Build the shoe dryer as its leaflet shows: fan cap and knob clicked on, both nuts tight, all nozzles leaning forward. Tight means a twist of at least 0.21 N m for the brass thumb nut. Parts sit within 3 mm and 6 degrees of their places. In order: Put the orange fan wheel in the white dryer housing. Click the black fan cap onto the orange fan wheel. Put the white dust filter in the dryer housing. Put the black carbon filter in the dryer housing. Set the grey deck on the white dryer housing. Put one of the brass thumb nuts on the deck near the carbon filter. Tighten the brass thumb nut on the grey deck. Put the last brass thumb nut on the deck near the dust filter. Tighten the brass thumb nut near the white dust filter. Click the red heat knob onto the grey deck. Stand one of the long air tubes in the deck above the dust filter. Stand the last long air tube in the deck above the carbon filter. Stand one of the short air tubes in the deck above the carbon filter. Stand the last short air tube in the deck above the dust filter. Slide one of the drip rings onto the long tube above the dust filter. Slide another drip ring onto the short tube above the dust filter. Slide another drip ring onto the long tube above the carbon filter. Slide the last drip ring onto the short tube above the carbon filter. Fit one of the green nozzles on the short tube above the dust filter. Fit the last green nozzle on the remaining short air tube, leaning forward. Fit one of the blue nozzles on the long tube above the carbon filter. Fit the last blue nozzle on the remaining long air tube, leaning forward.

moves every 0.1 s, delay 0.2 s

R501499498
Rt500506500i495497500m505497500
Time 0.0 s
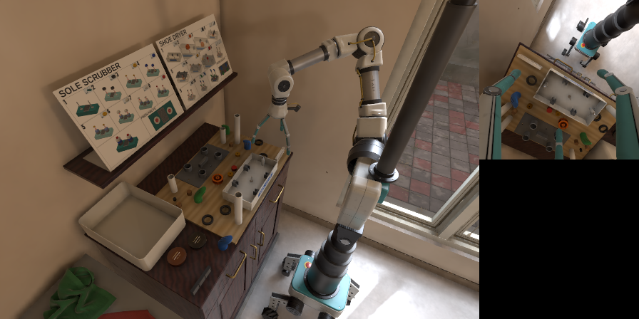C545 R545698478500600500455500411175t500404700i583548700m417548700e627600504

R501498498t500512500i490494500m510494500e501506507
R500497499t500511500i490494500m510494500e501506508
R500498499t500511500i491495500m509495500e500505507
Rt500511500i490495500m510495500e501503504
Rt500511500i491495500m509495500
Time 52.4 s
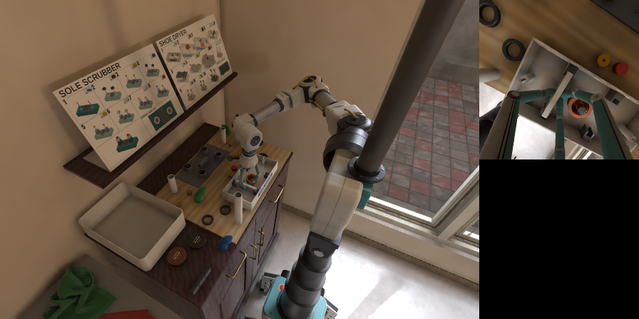C545 R514744451496600498547503588006t500485699i504505698m495505698e584650506

Rt500503499i498498499m502498499
Rt500499500i501500500m499500500
Rt500499500i501500500m499500500
R501501498t500498500i502500500m498500500
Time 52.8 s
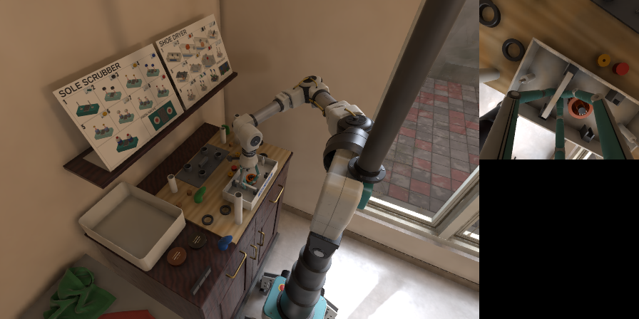C545 R514744451496600498547503588008t500484699i505506698m494506698e584650506

Rt500498500i502501500m498501500
Rt500494500i507503500m493503500
Ri512505501m489504501
Rt500498500i510503501
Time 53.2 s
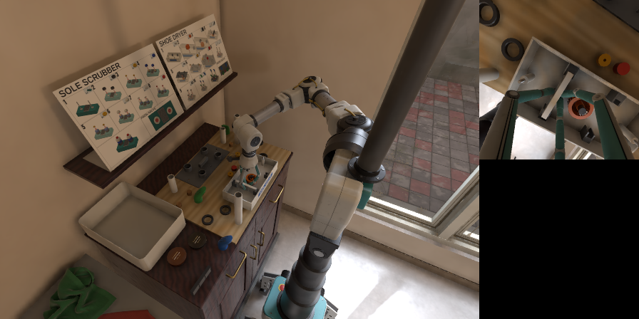C545 R514744451496600498547503588016t500480699i508508698m491508698e583650506

R500497499t500499500i506502501m494502501
R500490499t500496501i507503501m493504501
R499480498
R492470493500504499500t500497500i504502500m496502500
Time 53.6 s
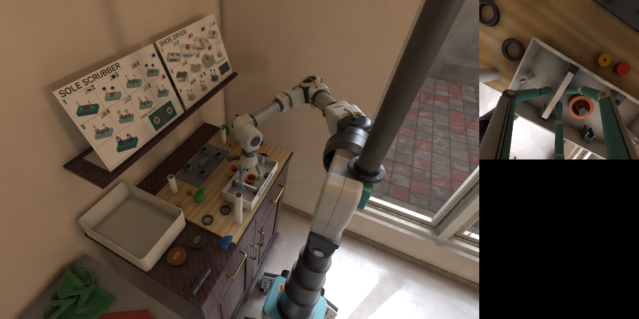C545 R514743451496600499547503588034t500476699i520512699m480512699e584650506

R481465486500509498500
R466469475500516497500
R454477466499521496500e441496485
R449486458499525496500
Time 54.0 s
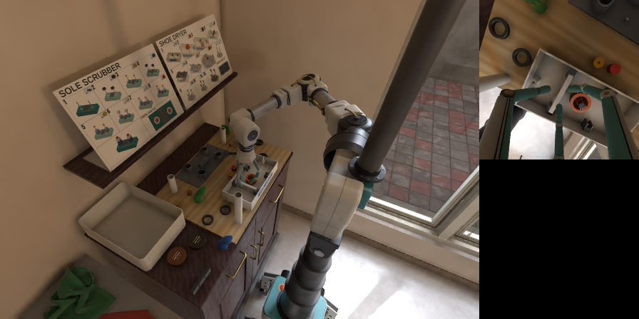C545 R508732447498600499555503583042t500473699i524514699m476514699e576647505

R449491453500527496500
R453497448500527497500
R458501445501527498500
R466505441501527499500
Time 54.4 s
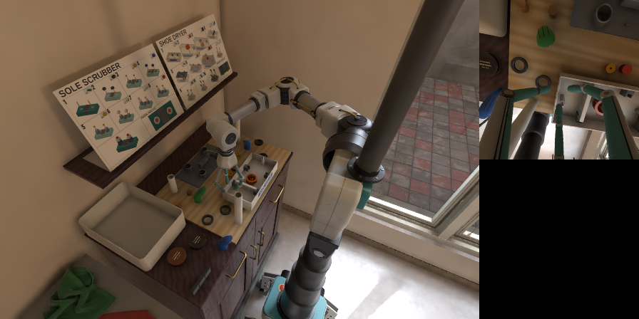C545 R490729431503600498579499561042t500473699i524514699m476514699e550647495

R473506437501527500500
R481507434501527500500
R486506432502527501500e459506458
R491506431502526501500
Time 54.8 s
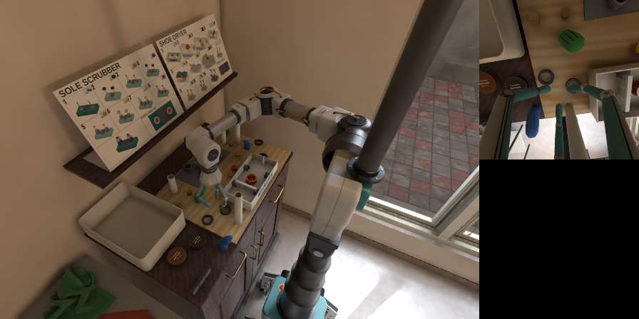C545 R479731409504600498595497531042t500473699i524514699m476514699e531651480

R493506430501526501500
R494507430501525501500
R494507431501525502500
R494507431501525502500
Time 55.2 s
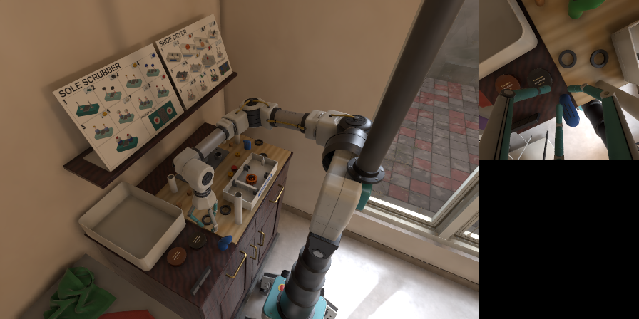C545 R475734385503600499600497499042t500473699i524514699m476514699e517654462

R495508431501525502500
R495508435501524501500
R496507440500522501500
R497507451500518502500
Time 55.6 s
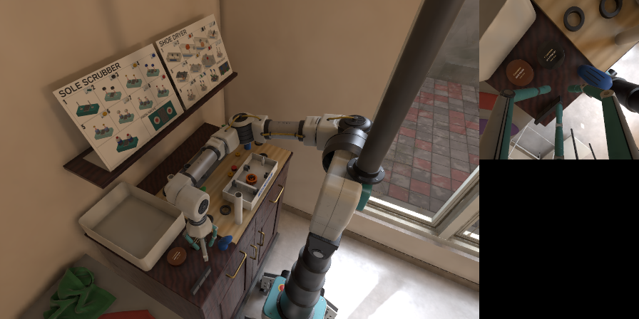C545 R473737363501600500596499472042t500473699i524514699m476514699e510657446

R498508461500514502500
R499509475500509501500
R499510486
R500507495
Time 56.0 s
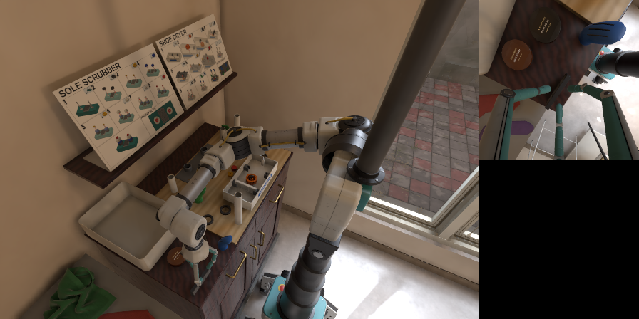C545 R472740346500600501587500451042t500473699i524514699m476514699e505660429

hold
hold
hold
hold
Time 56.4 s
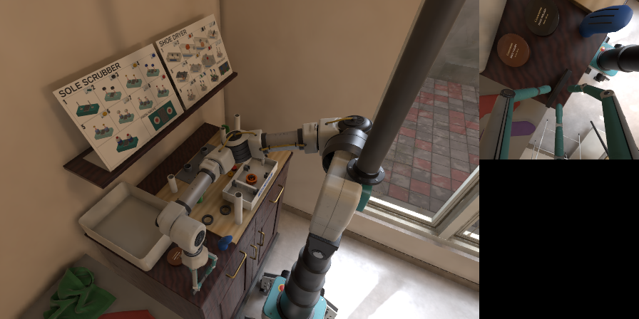C545 R472742344500600500586500449042t500473699i524514699m476514699e505661426

hold
R501500500
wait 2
R501506500500501500500
R502513500
R502517501
R501516500t500503500i498499500m502499500
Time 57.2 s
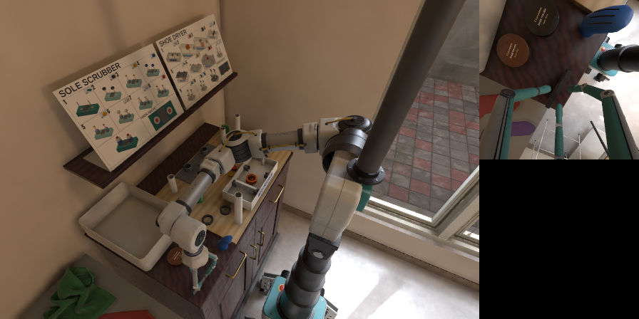C545 R472744344500600500586500449042t500473699i524514699m476514699e506663426

R501513499t500505500i496498500m504498500
R501510499t500505500i496498500
R501506499t500505500i496498500m504498500
Rt500505500i496497500m504498500
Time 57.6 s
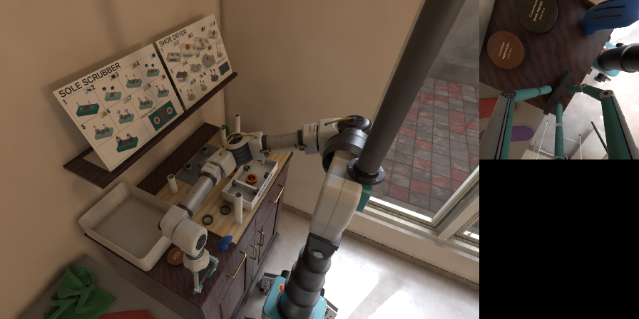C545 R472749345500600500586500449037t500476699i522513699m478513699e506665426

Rt500505500i496497500m504498500
Rt500505500i496498500m504498500
Rt500505500i496498500m504498500
Rt500505500i496498500m504498500
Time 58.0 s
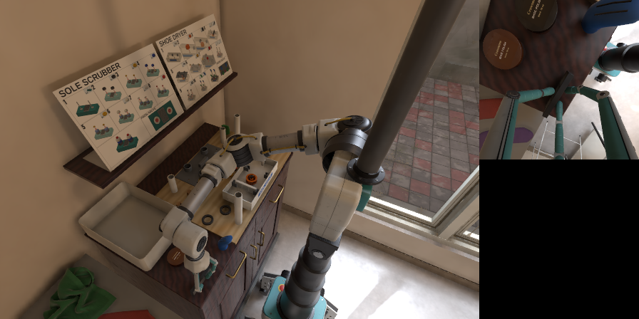C545 R472751345500600500586500449023t500484699i516509699m484510699e506666426

Rt500499500i500499500m504497500
Rt500499500m504497500
Ri501500500m504497500
Rm504497500
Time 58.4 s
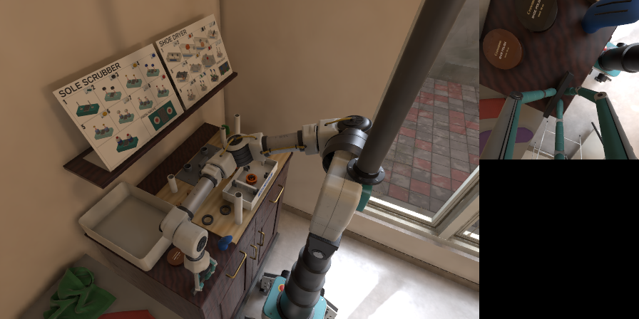C545 R472751344500600500586500449018t500485700i514508700m488508700e506666426

Rt500506498i494497498m505496498
Rt500510496i488493495m509493495
Rt500513495i486491494m513491493
Rt500513496i492493497m510491495
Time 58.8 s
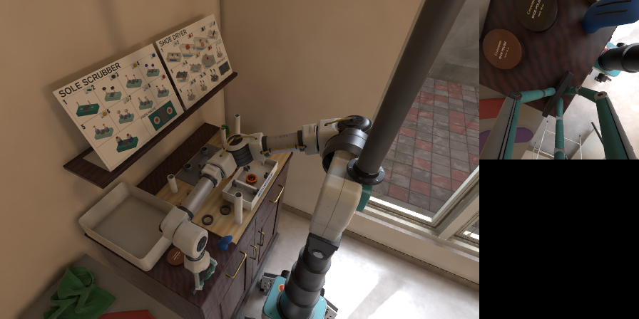C545 R472751344500600500586500449015t500485700i513508699m491507700e506666426

Ri496493498m507490496
R501498500t500511496m505490496
R501490501i496492498m505489497
R502479503500502501500
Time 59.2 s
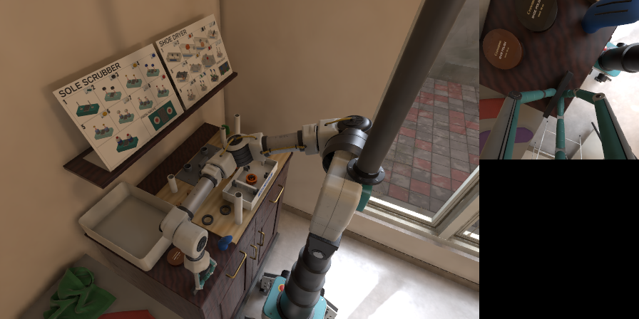C545 R472751344500600500586500449008t500486699i507506697m495506697e506666426

R508466512500506501500
R514457524500510500500t500512496i497492498m504489497
R520453535500514500500
R523452542501516499500
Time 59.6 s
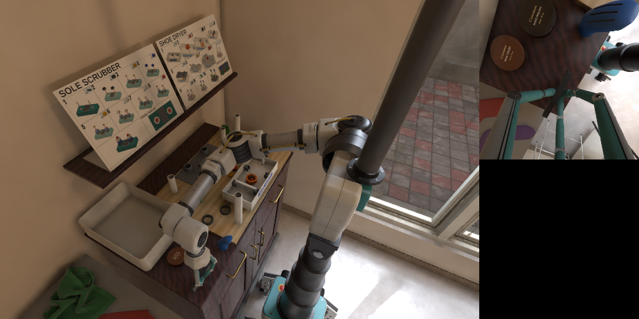C545 R474743347499600500584501445007t500485699i507505697m495505698e506661432

R525452545501518499500t500513496i498492498m504489497
R526451545500518499500
R526452545500518499500
R526452546501518499500i499492499m503488497
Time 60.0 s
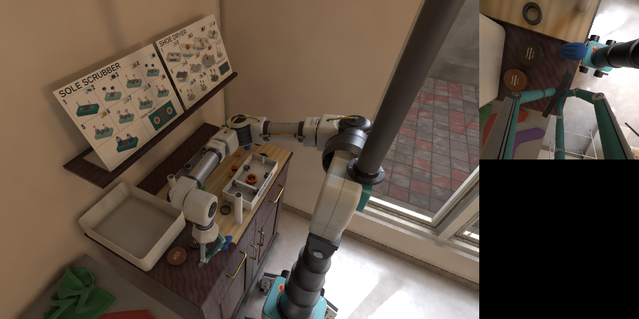C545 R481725362499600500571501429007t500485699i507505697m495505698e510653449

R526454546501519499500
R526455547501519499500
R526459549501519499500e531470545
R526463552501520499500i500492498m502489497e538468549
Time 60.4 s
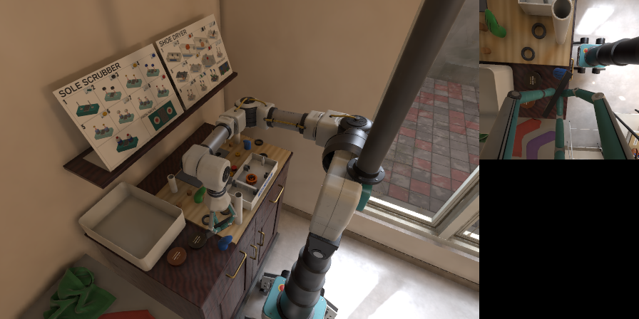C545 R489710378499600500555500416008t500485699i507505698m495505698e516647462

R526472556500520499500e545475549
R527482559500520499500
R525494562500520499500
R524505563501520499500
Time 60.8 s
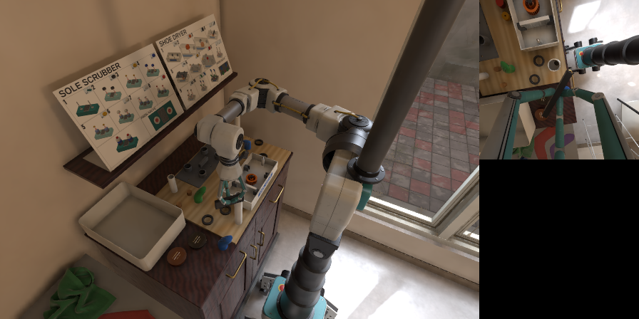C545 R500696400499600500530500405008t500485699i507504698m495505698e534636484

R524516562501519499500
R523522560501519499500
R522528558501518499500
R521531556501517500500
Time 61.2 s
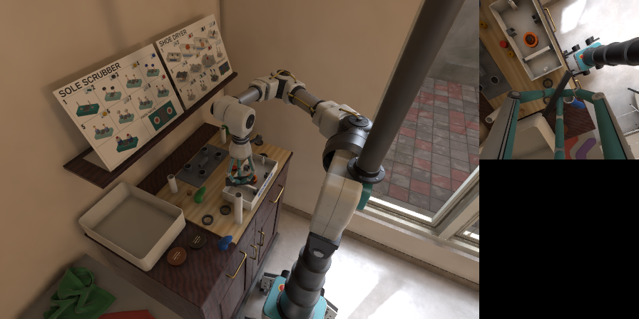C545 R509699423500600500505500400008t500485699i507504697m495505698e558639499

R521534555501517500500
R521534555500517500500
R521535555500517500500
R521534555501517500500
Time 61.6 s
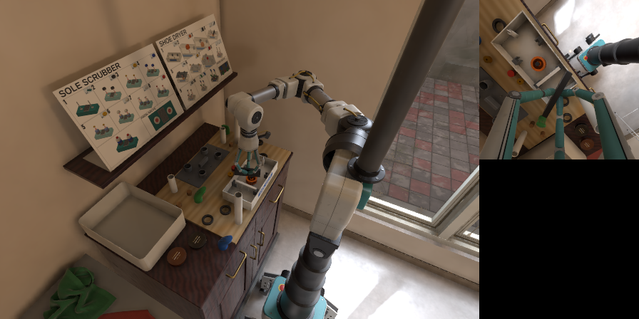C545 R516711445500600500483500401008t500485699i507504697m495505698e582644506

R520533552501516500500t500514495i501492499
R518530548501515500500
R515527539501512500500
R512524529501509500500
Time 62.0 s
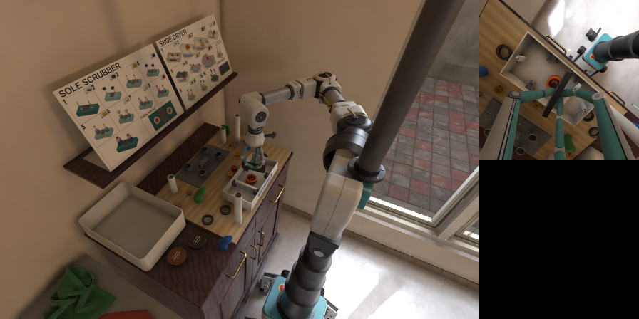C545 R524724465500600500463500407008t500485699i508504698m495505698e602646507

R507519517501506500500
R504513509
R501507502
R501503500
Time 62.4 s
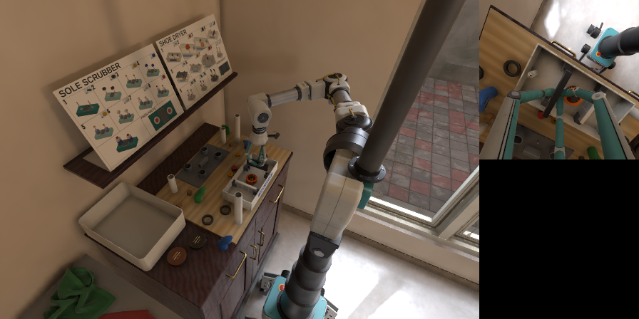C545 R527732475500600500453500412008t500485699i508504698m495505698e609647507

hold
hold
R500499498
hold
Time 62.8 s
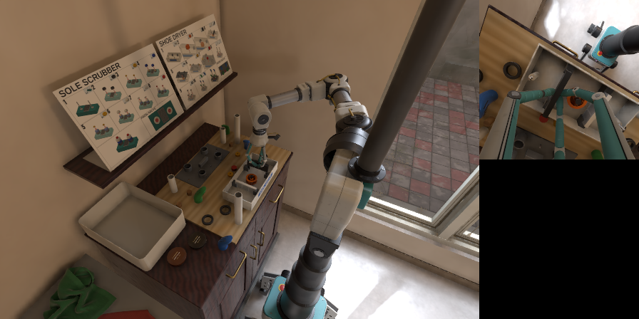C545 R528734476500600501453501412008t500485699i508504698m495505698e609647506

hold
hold
hold
R500498497
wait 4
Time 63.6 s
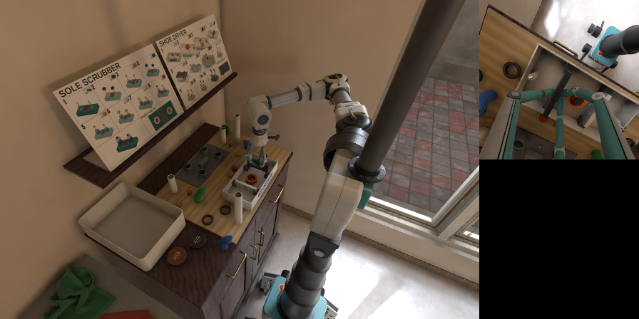C545 R527734476500600501453501412008t500485699i508504698m495505698e609647507

R500500497501502502500
R499501497503503503500
R500502496504504503500
R500502497504503503500
R500503497
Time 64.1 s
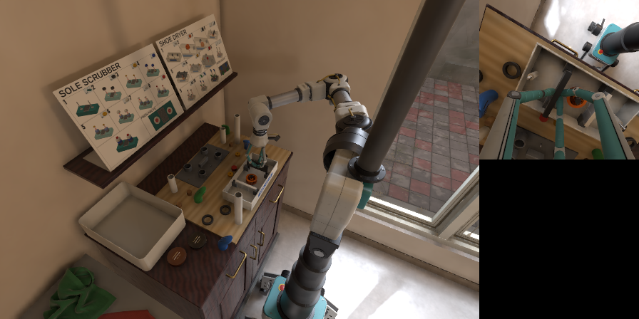C545 R527734475498600503450501413008t500485699i508504698m495505698e609647506

R500503498501501501500
R500503498
R500503498
R501503498
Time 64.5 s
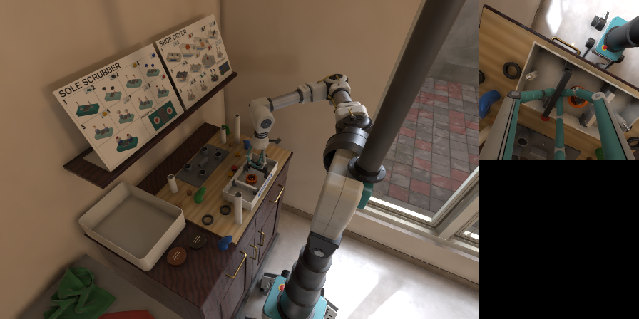C545 R527736475496600505448503414008t500485699i508504698m495505698e609648506

R502502498
R503501498
R503501497
R502501498500500498500
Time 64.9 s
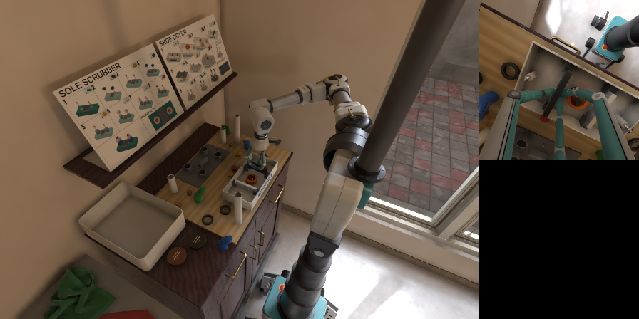C545 R527737475496600505448502415008t500485699i508504698m495505698e609648506

R500502498499500496500
R500502499498500495500
R500501499497500495500
R499501499
